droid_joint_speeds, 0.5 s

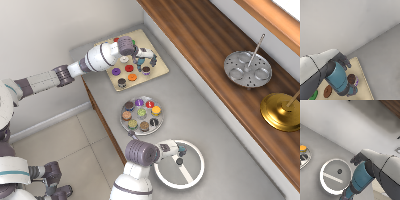R joints 88 58 -39 119 -122 93 -135, 707 -294 271, 0 0 -100, 100 0 0, 119, tips 21 -14 152, 30 130 154, 6 130 155. L joints 73 32 -21 89 28 -86 24, 886 342 104, -1 0 -100, -99 -14 1, 69, tips 21 -13 153, 30 -103 155, 6 -103 155. Torso joints 405. Base. Camera 490 -639 1353, 21 50 -84, 92 -40 0

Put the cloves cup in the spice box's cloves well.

[0.00, 0.00, 0.00, 0.00, 0.00, 0.00, 0.00, 0.00, 0.000, 0.000, 0.000, 0.000, 0.000, 0.000, 0.000, 0.000, 0.000, -0.03, 0.03, -0.01, -0.08, 0.02, 0.11, -0.03, 0.42, 0.000, 0.000, 0.000, 0.000, 0.000, 0.000, 0.000, 0.000, 0.000, -0.001, 0.000, 0.000, 0.000]
